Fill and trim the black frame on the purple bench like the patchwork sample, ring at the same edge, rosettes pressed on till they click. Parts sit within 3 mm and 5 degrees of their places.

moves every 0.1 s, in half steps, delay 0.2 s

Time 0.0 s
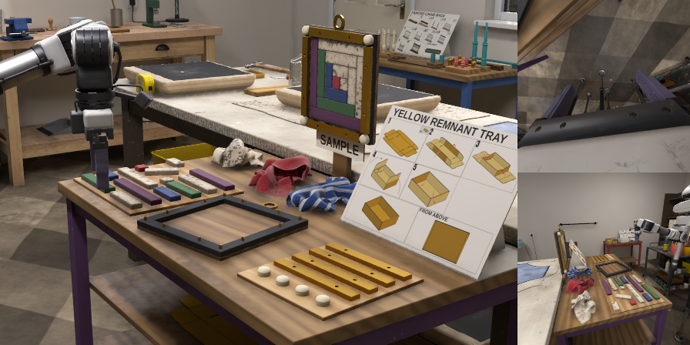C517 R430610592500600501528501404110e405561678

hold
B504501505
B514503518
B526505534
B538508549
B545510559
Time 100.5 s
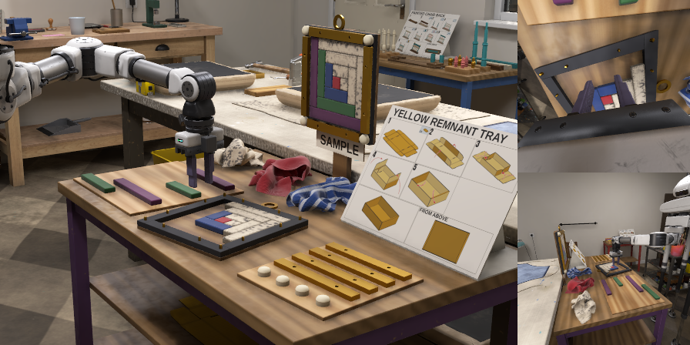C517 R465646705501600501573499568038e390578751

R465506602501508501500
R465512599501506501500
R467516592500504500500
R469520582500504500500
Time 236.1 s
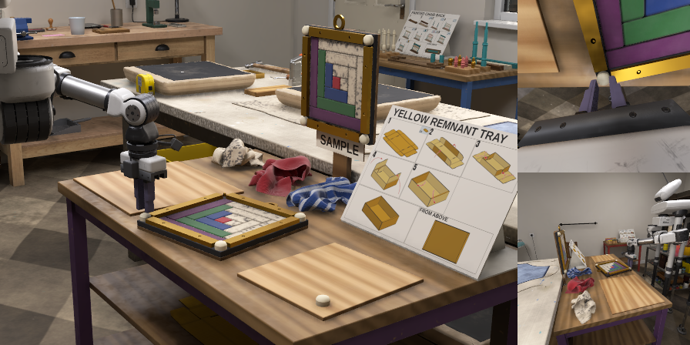C517 R435656681499600501573501432014e350577705

hold
R500500500
hold
R500502500
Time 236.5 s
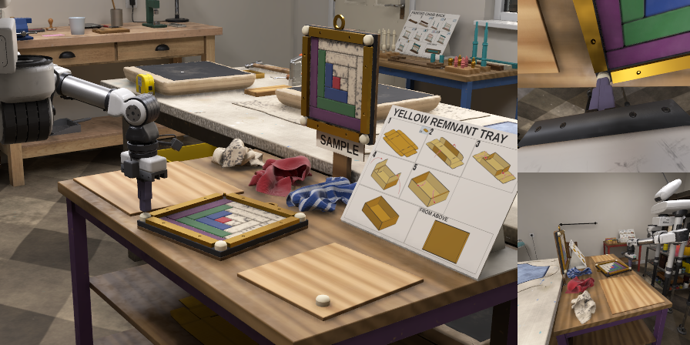C517 R435656682499600501573501432000e351577705

R500506500
R500510500
R500510500
R500510500
R500512500
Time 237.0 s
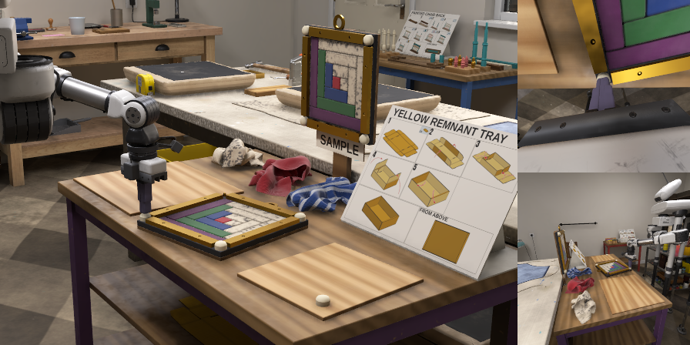C517 R435657682499600501573501432000e351578706

R500514500
R500518500
R500522500
R500528500e496524503
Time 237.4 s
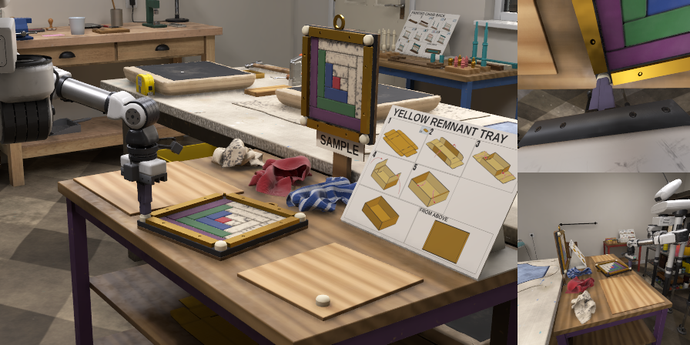C517 R435658681500600501573501432000e351578706

Re496526503
R500530500
hold
hold
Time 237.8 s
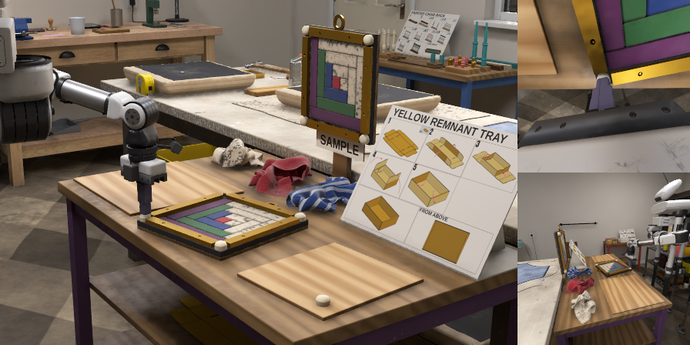C517 R435658681500600502573501432000e351580706

R500522500
R500514500
R500508500
R500500500
